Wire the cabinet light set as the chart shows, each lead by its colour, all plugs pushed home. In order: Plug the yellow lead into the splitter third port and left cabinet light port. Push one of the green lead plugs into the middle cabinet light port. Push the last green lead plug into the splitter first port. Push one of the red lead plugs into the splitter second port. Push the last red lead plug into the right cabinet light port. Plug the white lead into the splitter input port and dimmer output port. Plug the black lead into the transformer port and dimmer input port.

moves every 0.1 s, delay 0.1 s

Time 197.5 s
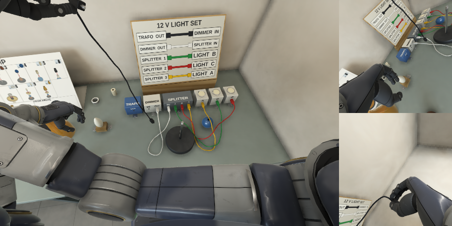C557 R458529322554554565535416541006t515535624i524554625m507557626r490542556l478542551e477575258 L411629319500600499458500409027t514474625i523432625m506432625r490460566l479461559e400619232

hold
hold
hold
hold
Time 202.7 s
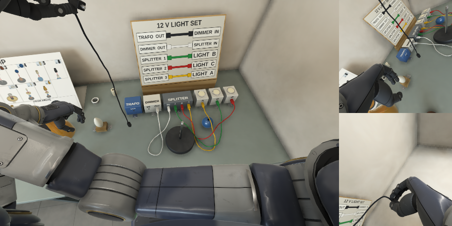C557 R458529322554554565535416541006t515535624i524554625m507557626r490542556l478542551e477575258 L411629319500600499458500409027t514474625i523432625m506432625r490460566l479461559e400619232

hold
hold
R503514498
R505528498
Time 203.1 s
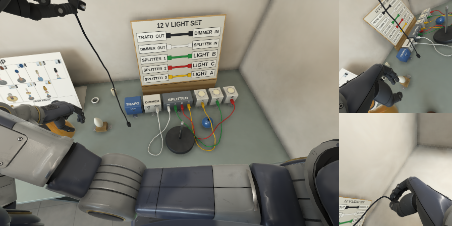C557 R458529322554554565535416541006t515535624i524554625m507557626r490542556l478542551e477575258 L411629319500600499458500409027t514474625i523432625m506432625r490460566l479461559e400619232

R512536499498500501500
R522538501497499502500e513537493 L503500500
R531532503496498503500e514535491 L510502502500497500500
R536525504494497504500 L519504505500493500500
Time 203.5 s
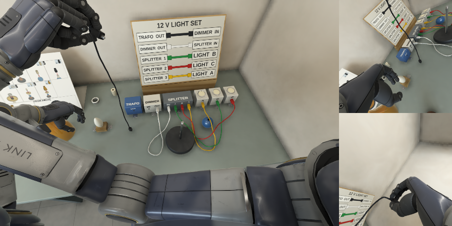C557 R463544322552557564536418544006t515535624i524554625m507557626r490542556l478542551e482589256 L411629319500600499458500409027t514474625i523432625m506432625r490460566l479461559e401619232

R538524505492496506500 L528506508501490500500
R538527507491494507500 L534509510501488500500
R536533509489490507500 L535510511500487501500
R533538510486487508500 L535509511500487501500
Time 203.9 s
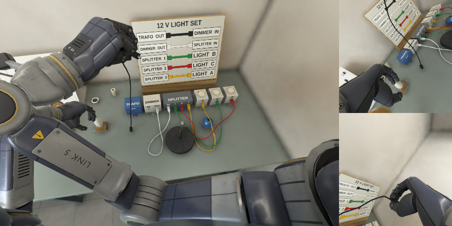C557 R478556325543568560539426555006t515535624i524554625m507557626r490542556l478542551e488602253 L422632323501600500471500404027t514474625i523432625m506432625r490460566l479461559e407623235

R532542511484485509500 L536509510500487500500e514507511
R531543512483484509500 L535510510500487500500e513506512
R530544512482483507500 L533512510501487500500e513506512
R529544512481483506500 L531514510501488500500e514506511
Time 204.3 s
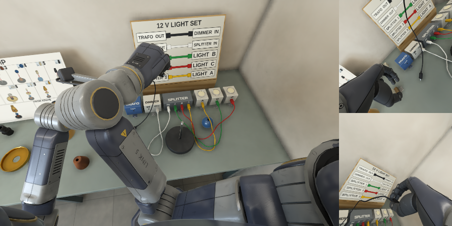C557 R491575330520585549532447579006t515535624i524554625m507557626r490542556l478542551e496612250 L437637328500600499491499400027t514474625i523432625m506432625r490460566l479461559e413627240

R529544513481483505500 L526518508500491500500
R528545513481483504500e504503511 L522522506500493500500
R528545513481483502500 L517524504500494500500
R527543512482483501500 L512525503501495500500
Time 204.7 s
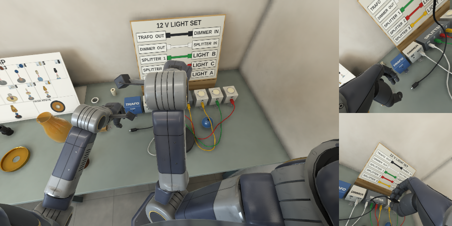C557 R503596335504597525512475596006t515535624i524554625m507557626r490542556l478542551e499615252 L448645331500600500506500400027t514474625i523432625m506432625r490460566l479461559e419629243

R522536510485486500500 L510525502501496501500
R516526507488490500500 L509524502500497501500
R508514503494494500500 L507520501500498500500
L505515500e505501496
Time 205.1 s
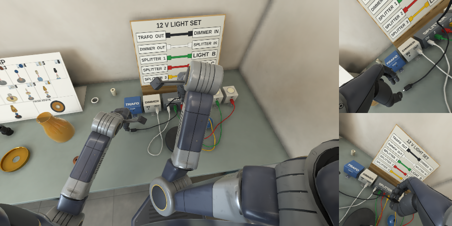C557 R512612339500600501491499600006t515535624i524554625m507557626r490542556l478542551e501615261 L453656333500600500512500401027t514474625i523432625m506432625r490460566l479461559e426632239

R500499499500500500500 L502507500501499500500
L500502499
L501500499
hold
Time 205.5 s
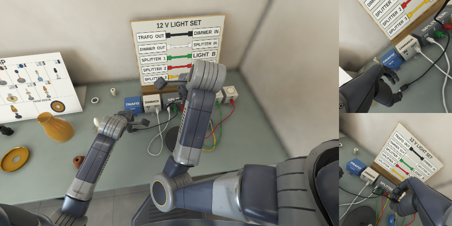C557 R513613339500600500489500599006t515535624i524554625m507557626r490542556l478542551e501615262 L454661333500600500514500401027t514474625i523432625m506432625r490460566l479461559e428632238

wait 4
R500500499
hold
R500500499
hold
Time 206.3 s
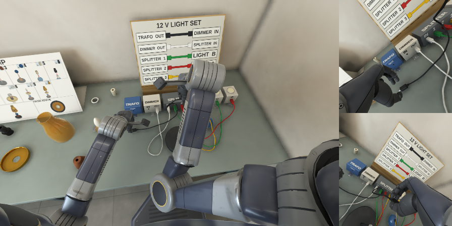C557 R513614339500600500489500599006t515535624i524554625m507557626r490542556l478542551e501616262 L454661333500600500514501401027t514474625i523432625m506432625r490460566l479461559e428632238

hold
L504511502
L508522504499499500500t501498500i500503500m500502500
L508522504t501495499i500501500m500502499
L506517503t500498500i500502500m500502500
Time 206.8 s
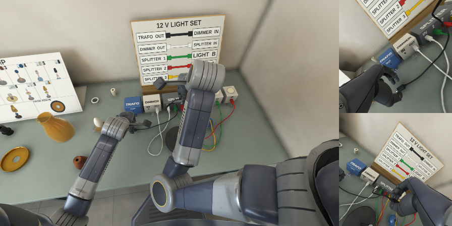C557 R513614339500600500489500599006t515535624i524554625m507557626r490542556l478542551e501616262 L456666335500600500514500401027t515474625i523432625m506432625r490460566l479461559e428633239

L503511500t500495499m500502500
L501506499t500498500i500502500m500502500
Lt500496500i500504500m500505500
L500502499
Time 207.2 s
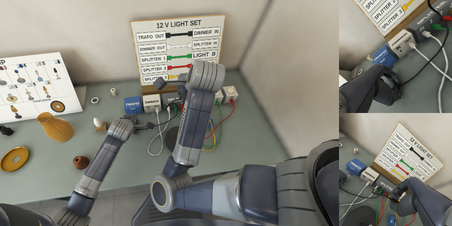C557 R512614339500600500489500599006t515535624i524554625m507557626r490542556l478542551e501616262 L457671336500600500515500401020t515470624i523434625m506435625r490460566l479461559e429633238

Lt500497500i500504500m500504500
Lt500496500i500504500m500505500
Lt500495500i500504500
Li500504500m500505500
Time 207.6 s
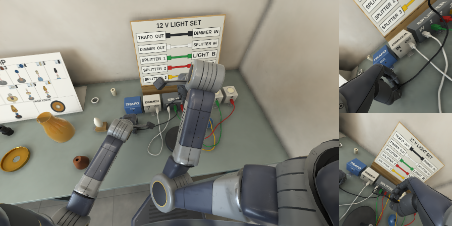C557 R512614339500600500489500599006t515535624i524554625m507557626r490542556l478542551e501616262 L457671336500600500514500401013t515469625i523439625m506441625r490460566l479461559e429633239

Lt500494500i500504500m500502500
Lt500498499i500504500m501500500
Li500505500m500499499
Li500505500
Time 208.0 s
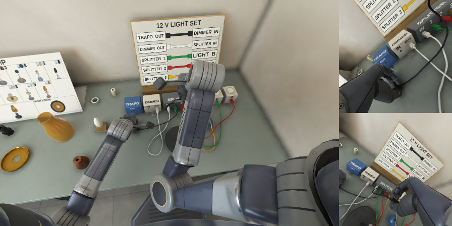C557 R512614340500600500489500599006t515535624i524554625m507557626r490542556l478542551e501616262 L457671336500600499514499401010t515468625i523444625m507442626r490460566l479461559e429633239

R500499499 Li500505500
Lt501491498i500501499m500503499
Lt501484496i499503498m500506498r500500497l500499498
R501500500500499500500 L501501498t502480494i498505497m500508497l501500497
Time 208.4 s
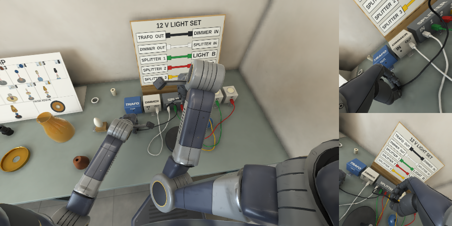C557 R512613339500600500489500599006t515535624i524554625m507557626r490542556l478542551e501615262 L457671336500600500515500401009t515469625i524447626m506442625r490460566l479461559e429633239

R500503502500493500500 L501494499t502482494r500500497
R498506505500487500500 L500486500500501500500i498507497r500500497l501499498
R497509508500481500500e502499510 L500479500501509500500m499508497r500500497l501499498e485495507
R497511510500477500500 L500478500501517500500l500500498e478493509
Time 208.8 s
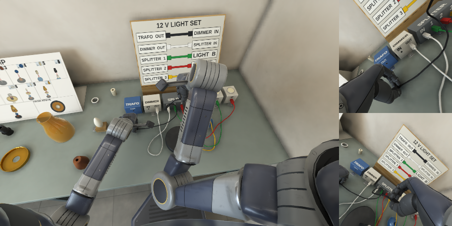C557 R512615340500600500479500598006t515535624i524554625m507557626r490542556l478542551e502616263 L457668335500600499514499401006t515465624i523445625m507442625r490460562l479461556e428632239

R496512510500475500500 L500482501500522500500r500500497l500500498e475491510
R496512510500474500500 L500487502500525500500
R497513510500474501500 L499490502500525500500r500499497l500499498
R497514510500475501500 L500492502500525500500
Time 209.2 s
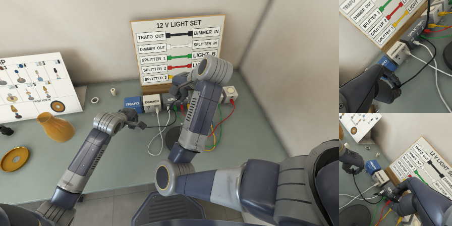C557 R510620345501600499444501583006t515535624i524554625m507557626r490542556l478542551e504615270 L457660336500600500483500402006t515465624i523445625m506442625r490460559l479460554e418629243

R497516509501475500500 L500494503500525500500
R497517508501475500500 L500496503500525500500r500499499l500499499
R497518507500475500500e508497517 L500498502499525499500
R497519506500474501500e507496517 L500499503499526499500
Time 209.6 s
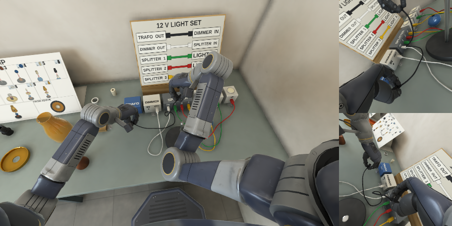C557 R508628350501600500417501556006t515535624i524554625m507557626r490542556l478542551e508615278 L457658338499600500447500415006t515465624i523445625m506442625r490459557l479459552e407622249

R497521506500474501500 L500501504500526500500r499499499l500499499
R497522506500475500500 L500503504500525500500
R497522505500475500500 L500504503500525499500
R498521504500476500500 L499504504500525499500
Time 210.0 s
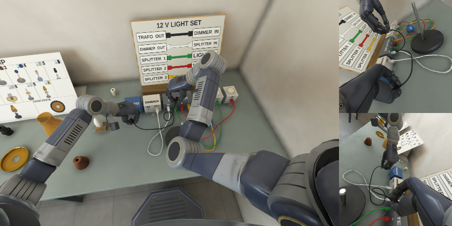C557 R507637353501600500402501519006t515535624i524554625m507557626r490542556l478542551e512614285 L456659340499600499419499442006t515465624i523445625m506443625r490458556l478458551e400615258

R498517504501480501500 L499505504500525500500
R499513503501485501500 L500506505501525500500e503485528
R500507501500492500500 L499507510500523500500
L498507515500518500500
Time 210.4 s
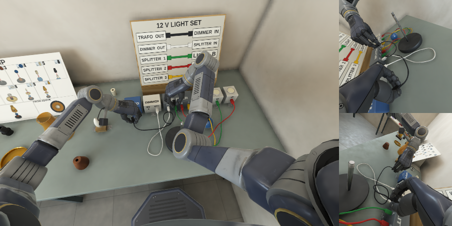C557 R505646355500600500401500487006t515535624i524554625m507557626r490542556l478542551e517613291 L456662343500600500402500481006t516465624i523445625m506443625r490458556l478458551e401607272

L499505514501510500500
L499503510
L499501505
L500500502500500500500
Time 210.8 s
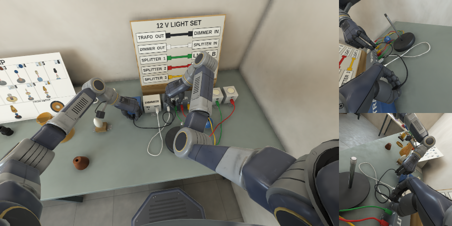C557 R505646355500600500401500486006t515535624i524554625m507557626r490542556l478542551e517613291 L455664348500600500400500494006t516465624i523445625m506443625r490458556l478458551e405605278

hold
hold
hold
L500499499t502479492i498511496m499510495r500499500
L500499502t502478492m499511495
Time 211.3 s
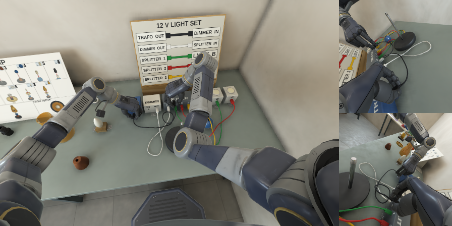C557 R505646355500600500401500486006t515535624i524554625m507557626r490542556l478542551e517613291 L455664349500600500400500494006t516465624i523445625m506443625r490458556l478458551e405605279

L500498504t502477491i498512495
L501499504
L500499503
L499497501
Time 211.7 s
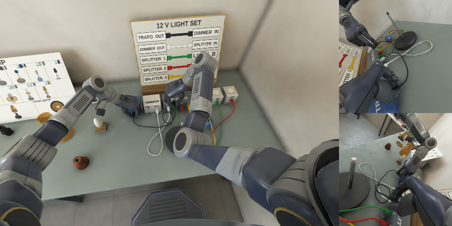C557 R505646355500600500401500487006t515535624i524554625m507557626r490542556l478542551e517613291 L455664351500600500400500494005t516465624i524445625m505443625r490457556l478458551e406604280

L498497501500499500500
L498498503
L499499504
L498498506
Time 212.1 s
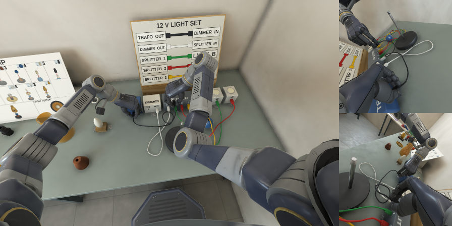C557 R505646355500600500401500487006t515535624i524554625m507557626r490542556l478542551e517613291 L454664351500600499400500493005t516465624i524446625m505442626r490457556l478458551e406604281

L498498507
L497498508
L497498508
L496498509
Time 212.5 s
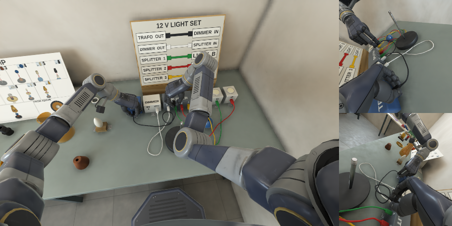C557 R505646355500600500401500486006t515535624i524554625m507557626r490542556l478542551e517613292 L454663353500600498400500494005t517464624i524445626m506442626r490457556l478458551e407603283

L495498510
L495498512
L495499513
L495499513
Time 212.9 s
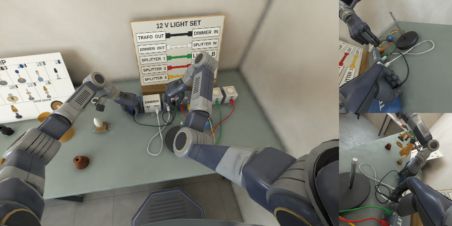C557 R505646356500600500401500486006t515535624i524554625m507557626r490542556l478542551e517613292 L454663354501600497400500494005t519462624i525442626m506441626r490457556l478458551e408602285

L495498512m500514493
L495497514
L500500500500500500500
hold
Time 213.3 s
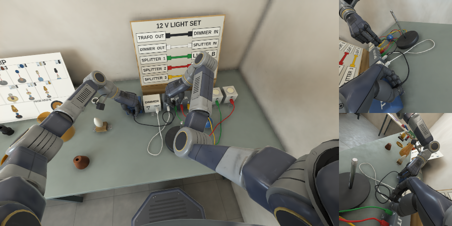C557 R505645356500600500401500486006t515535624i524554625m507557626r490542556l478542551e517613293 L453664356501600497400500495005t520461624i526442626m507441627r490457556l478458551e409601287

hold
hold
hold
hold
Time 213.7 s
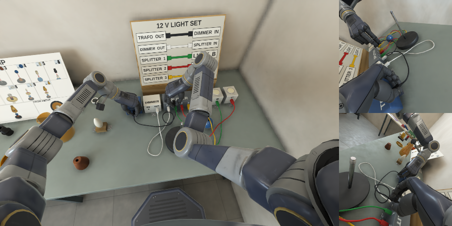C557 R505646355500600500401500487006t515535624i524554625m507557626r490542556l478542551e517613291 L454664354501600496400501495005t519462624i525442626m507441626r490457556l478458551e409602285

L500500499
L500500497
L500500496
L501500495t499483493i497513495m499512494
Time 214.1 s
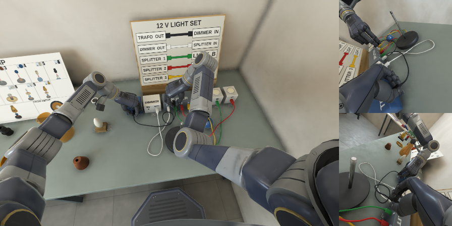C557 R505646355500600500401500487006t515535624i524554625m507557626r490542556l478542551e517613291 L454664354501600497400501495005t518462624i525443626m507441626r490457556l478458551e409602284

L501499495t499485494i497511496m499511495
Lt500482494i497512496m499512495
Lt501479492i497512495m499513494
Lt501478491i497513495
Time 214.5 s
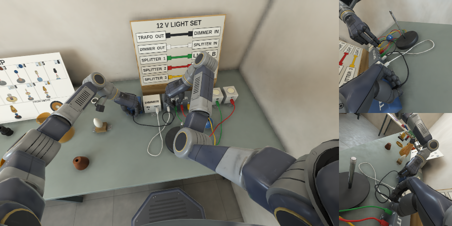C557 R505646355500600500401500487006t515535624i524554625m507557626r490542556l478542551e517613290 L454664353501600497400500494006t516464624i524444626m506442626r490457556l478458551e408603283

Lt501477491
hold
L501499499500500500500
hold
hold
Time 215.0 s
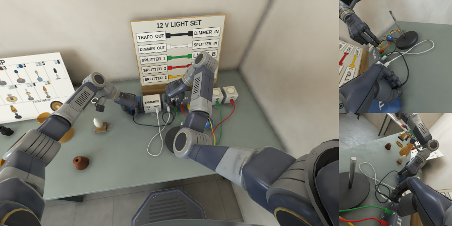C557 R505646355500600500401500486006t515535624i524554625m507557626r490542556l478542551e517613291 L454664353501600497400500494005t516464624i524445626m507442626r490457556l478458551e408602283

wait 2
L500499498t501482493i498509496m499510495r500500501l501501501
Lt500495498i499499499m500501498r500503503l501503503
Lt499506500i501491500m500494499r500503506l501502507
Lt499508500i501490500m500493499r500502508l500501504
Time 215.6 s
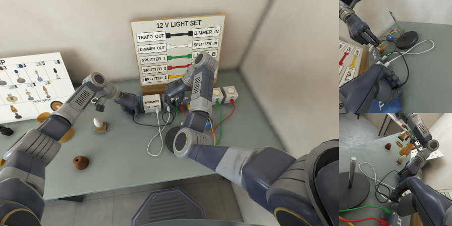C557 R505646355500600500401500487006t515535624i524554625m507557626r490542556l478542551e517613291 L454664353501600497400500494006t516464624i524445625m506441626r490458557l479459552e408602283

Lt499509501i500490500m500494500l500501503
Lt499505500i499496500l500500502
Lt500501500m500499500r500500502
L501499499
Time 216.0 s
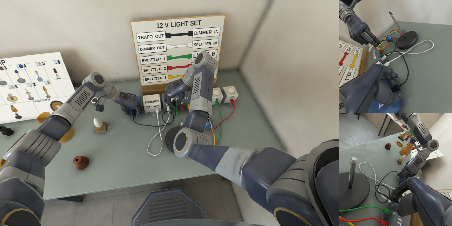C557 R505646355500600500401500486006t515535624i524554625m507557626r490542556l478542551e517613291 L454664353501600497400500494023t515472625i524434625m506434625r490460565l478461557e408603283

L501493498l500500501
L501486495
L496476491500497500500
L489467488500494500500t500502500i500499500m500499500l501500501
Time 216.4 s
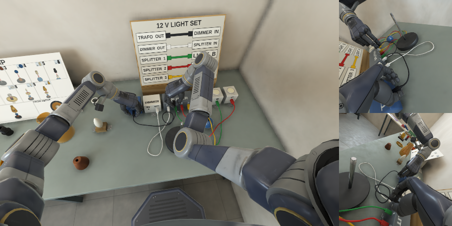C557 R505646355500600500401500486006t515535624i524554625m507557626r490542556l478542551e517613291 L454661352501600497400501494023t515472624i524434625m506434625r490460566l478460559e407602282

R492500496500500498500 L483462485500491500500
R480501492501499496500 L478462482500488500500t500502500i500498500m500498500e475496476
R469503489502498494500 L474464479500486500500e475496472
R462504487502498492500 L472466478500485500500t500501500e478498470
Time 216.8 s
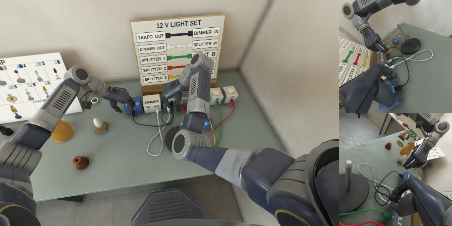C557 R499646353504600500401504486006t515535624i524554625m507557626r490542556l478542551e514613287 L445643345501600498402500478026t515474624i524433625m506433625r490460566l479460559e394601269

R460506487502498491500 L469472476500483500500i500499500m500499500
R461509488502498492500 L466478475500482500500
R466516491501499494500 L465484473500481500500
R472523494501499496500 L464488473500480501500e493506458
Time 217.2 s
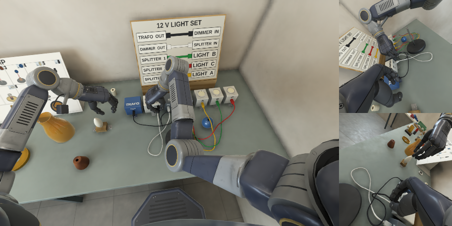C557 R485649349516599503403516483006t515535624i524554625m507557626r490542556l478542551e510614283 L433633336501600499410501457027t515474624i524432625m506432625r490460566l479460559e389603257

R480527499 L469491477500482501500e496504464
R487528504 L476494482500487501500e498503474
R493521508 L487497490500493501500
R498511509 L497498496
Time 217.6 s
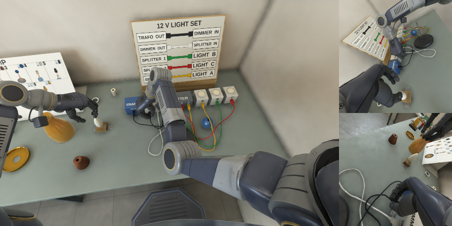C557 R474662349520598503404521482006t515535624i524554625m507557626r490542556l478542551e509613284 L418629326501600500425500433028t515474624i524432625m506432625r490460566l479460559e387606240

R500504507
hold
hold
L501499499
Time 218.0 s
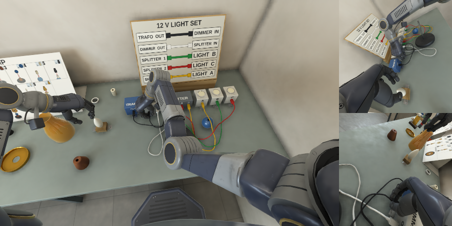C557 R474664352520598504404520482006t515535624i524554625m507557626r490542556l478542551e509612285 L417629325500600500426500433028t515474624i524432625m506432625r490460566l479460559e387606240

hold
hold
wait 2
L502499500
hold
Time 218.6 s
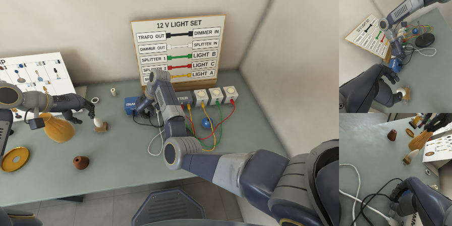C557 R474664352520598504404520482006t515535624i524554625m507557626r490542556l478542551e509612285 L417629326500600500426500433028t515474624i524432625m506432625r490460566l479460559e387605240

hold
Rt502518494i498492497m499490496r500501500
R500500501498500500500t502522491i497490496m499488494
R499500504496499500500t502523491i497489496
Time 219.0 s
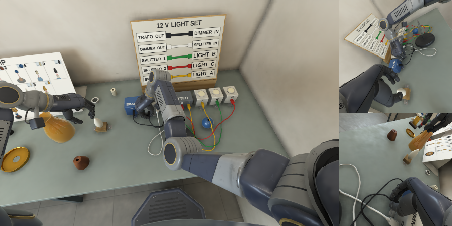C557 R474664352520598504404520482006t515535624i524554625m506557626r490542556l478542551e509612285 L418629326500600500426500433028t515474624i524432625m506432625r490460566l479460559e387605240

R500499506496499500500
R501499505
R501499503
R502498502
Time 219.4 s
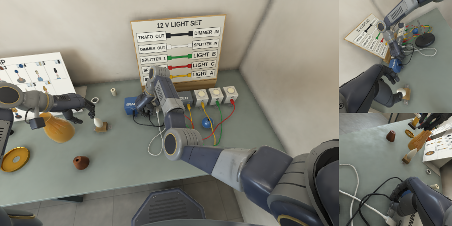C557 R473664354520598499404519480006t516535624i523554625m507557626r490543556l478542551e509608290 L418629326500600500426500433028t515474624i524432625m506432625r490460566l479460559e387605240

R502497502
R502498504
R502499506
R502498507501500500500
